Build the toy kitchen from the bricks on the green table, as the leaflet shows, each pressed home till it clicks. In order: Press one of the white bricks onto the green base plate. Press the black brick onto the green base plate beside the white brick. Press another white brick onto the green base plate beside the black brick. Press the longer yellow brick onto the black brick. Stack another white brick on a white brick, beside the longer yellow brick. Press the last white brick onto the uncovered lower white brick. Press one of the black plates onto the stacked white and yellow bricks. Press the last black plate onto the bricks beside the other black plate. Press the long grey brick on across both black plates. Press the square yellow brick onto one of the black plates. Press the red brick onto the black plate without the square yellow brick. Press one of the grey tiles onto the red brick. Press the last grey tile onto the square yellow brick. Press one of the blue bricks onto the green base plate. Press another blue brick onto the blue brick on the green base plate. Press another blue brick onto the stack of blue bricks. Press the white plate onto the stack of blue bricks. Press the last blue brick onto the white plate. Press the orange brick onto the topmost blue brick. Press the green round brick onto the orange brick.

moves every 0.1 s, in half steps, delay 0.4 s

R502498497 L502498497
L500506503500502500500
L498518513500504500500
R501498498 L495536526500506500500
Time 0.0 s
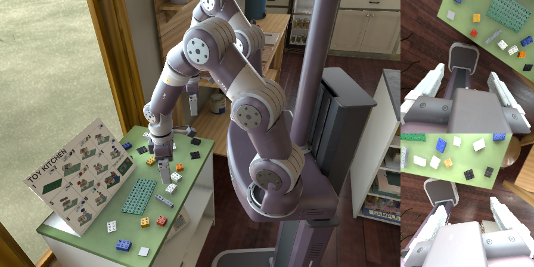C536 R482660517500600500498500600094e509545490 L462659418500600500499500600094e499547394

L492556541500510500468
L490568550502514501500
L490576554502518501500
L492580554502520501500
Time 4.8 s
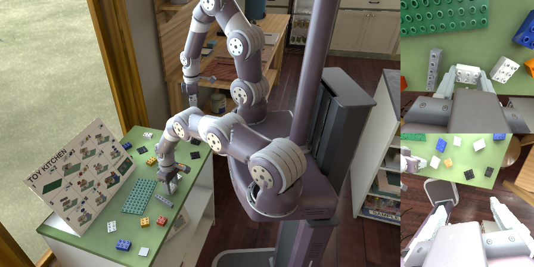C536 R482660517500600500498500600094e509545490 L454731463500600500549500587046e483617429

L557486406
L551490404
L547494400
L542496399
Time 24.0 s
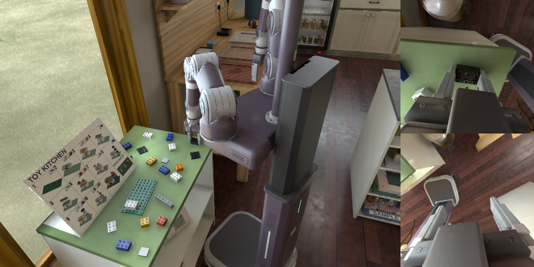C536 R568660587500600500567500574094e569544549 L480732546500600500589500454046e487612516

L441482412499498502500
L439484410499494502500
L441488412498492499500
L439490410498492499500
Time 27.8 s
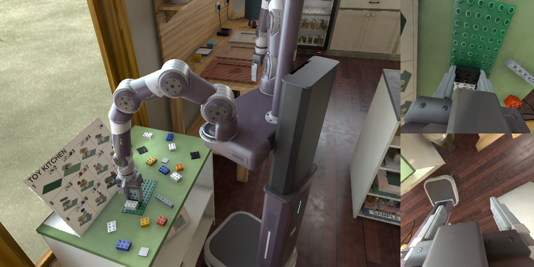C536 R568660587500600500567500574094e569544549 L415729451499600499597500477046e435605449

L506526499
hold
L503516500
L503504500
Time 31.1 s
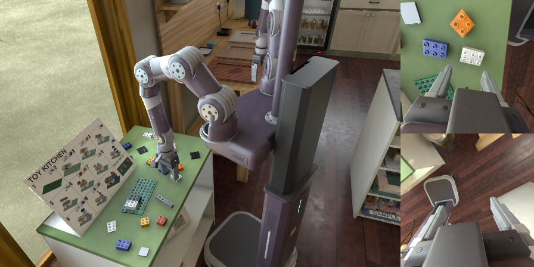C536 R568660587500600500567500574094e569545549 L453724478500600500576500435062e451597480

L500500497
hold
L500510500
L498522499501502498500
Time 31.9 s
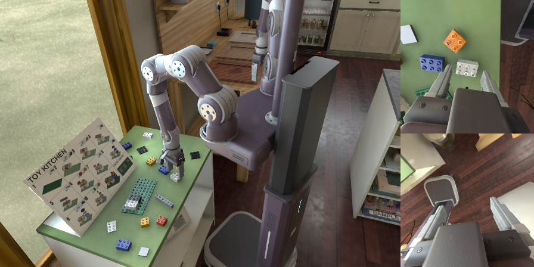C536 R568660587500600500567500574094e569545549 L458727482500600500573500432062e453601485

L500508500
L500504500
hold
hold
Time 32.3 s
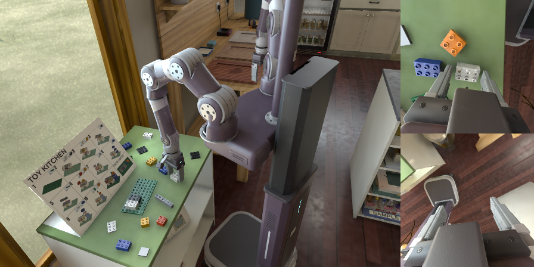C536 R568660587500600500567500574094e569545549 L458732482501600500573499431062e453605485

L500498497502500501460
L500498497502500501460
L501500498500500500460
L501500498500500500490
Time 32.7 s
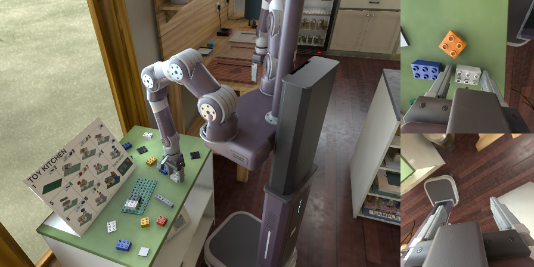C536 R568660587500600500567500574094e569545549 L457733482500600500573500431062e453606485

L501498498500500500490
L498492496500500500490
L493486492500498500500
L476484482500492500500
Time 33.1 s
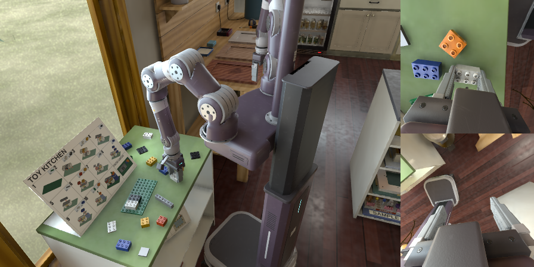C536 R568660587500600500567500574094e569545549 L457733482500600500573500431046e453606485

L453482470500484500500
L432480457500474500500
L416480448500466500500
L412482447499464502500
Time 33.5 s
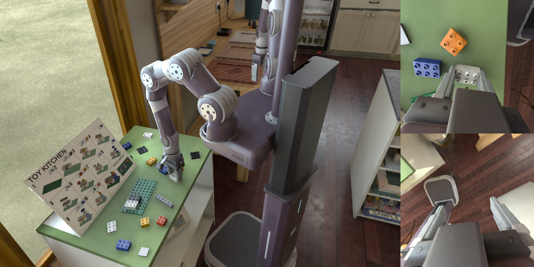C536 R568660587500600500567500574094e569545549 L456731481500600500574500432046e451603482

L412486447499464502500
L414488451499464502500
L416490455500468500500
L433492463500476500500
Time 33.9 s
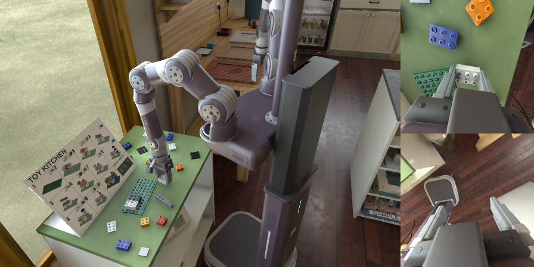C536 R568660587500600500567500574094e569545549 L440727471501600501586500449046e442599468

L456494472499484502500
L476496485
hold
hold
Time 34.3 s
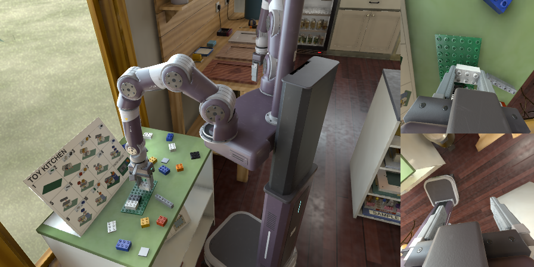C536 R568660587500600500567500574094e569545549 L421725461500600500596500472046e437599457

L503498500502500501500
hold
hold
L500504500
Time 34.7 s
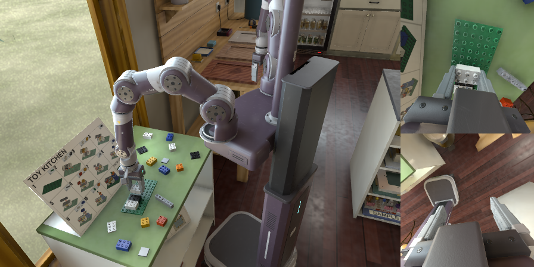C536 R568660587500600500567500574094e569545549 L417724459500600500597500477046e436600455

L500510500498498499500
L501514498
L501516498
L500514497
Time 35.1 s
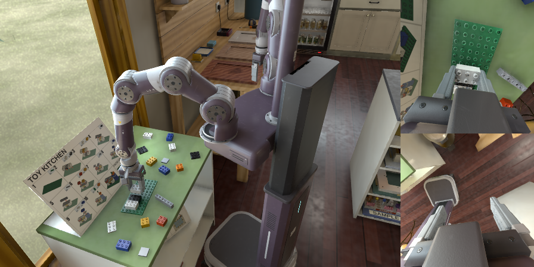C536 R568660587500600500567500574094e569545549 L417724459499600500597501477046e436600455

L501512496
L502512497
L501514498
L503520500
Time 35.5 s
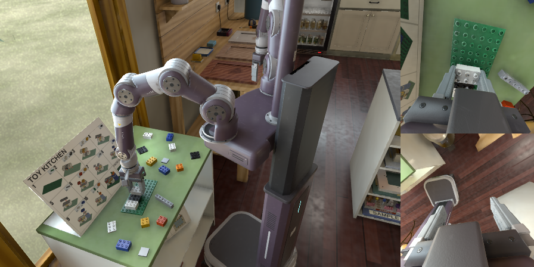C536 R568660587500600500567500574094e569545549 L416728459500600500597500478046e435604455

L504524501
L506526499
hold
L504516498
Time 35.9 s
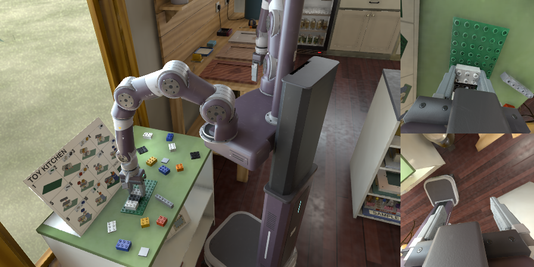C536 R568660587500600500567500574094e569545549 L417731458500600500597500478046e435606455

L503504500
L503502500
hold
hold
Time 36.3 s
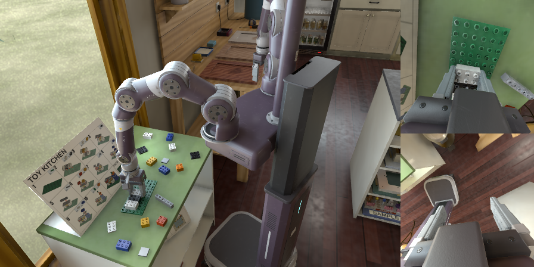C536 R569660587500600500567500574094e569545549 L417731458500600500597500478046e434607455

L501502498500500500511
hold
hold
hold
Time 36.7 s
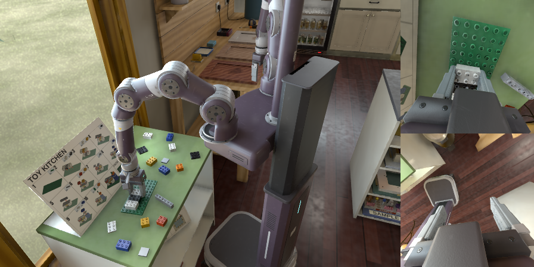C536 R568660587500600500567500574094e569545549 L417731458500600500597500478046e435606455

L503496500
L503482500
L502468501
L502470504500498500500
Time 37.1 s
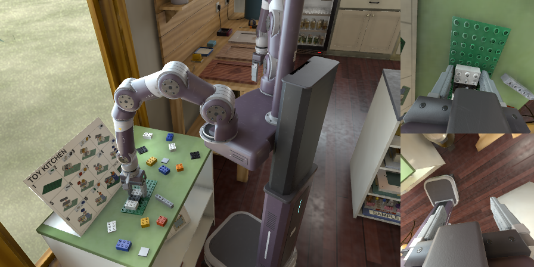C536 R568660587500600500567500574094e569545549 L417732458500600500597500478057e435607455

L503480512500494500500
L506490532500482500500
L510496550500472500505
L511498556500466500500
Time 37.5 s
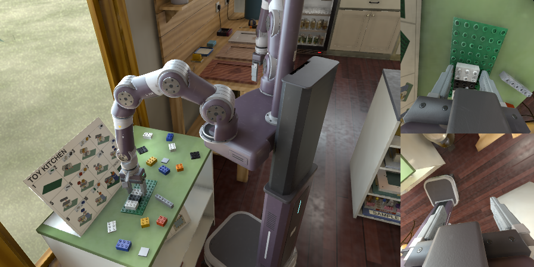C536 R568660587500600500567500574094e569545549 L417727459500600500598500478057e435602456

L511498556501464498500
L510500554501464498500
L509500552500464500500
L509498549500464500500
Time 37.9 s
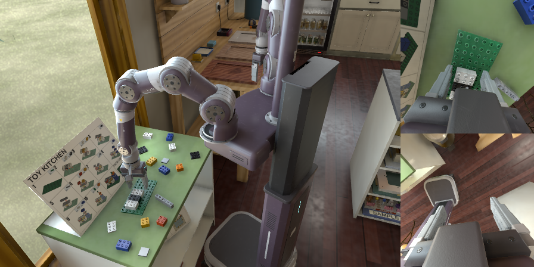C536 R568660587500600500567499574094e569545549 L418725467500600500600500493062e437601463

L509498549502464501500
L509500549502464501500
L510500547500464500500
L510498547500464500500
